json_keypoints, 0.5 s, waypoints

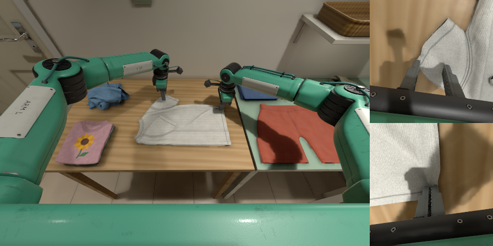R 676 -192 14, -1 1 -100, 100 1 -1, 2. L 749 113 35, 1 1 -100, -100 -1 -1, 40. Base. Head 0 53. Camera 130 0 602, 60 0 -80, 0 -100 0
{"right": {"points": [676.5, -193.5, 134.5, 664.6, -192.5, 14.5, 687.1, -192.3, 14.4]}, "left": {"points": [748.7, 112.2, 155.0, 719.5, 112.8, 34.9, 779.4, 113.4, 35.2]}, "base": [0.0, 0.0, 0.000], "head": [-0.001, 0.921]}

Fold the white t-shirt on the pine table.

{"right": {"points": [676.2, -193.8, 131.3, 663.0, -192.9, 11.4, 688.1, -192.7, 11.2]}, "left": {"points": [738.3, 108.6, 137.8, 709.0, 109.5, 17.7, 768.9, 110.1, 18.0]}, "head": [-0.003, 0.921]}
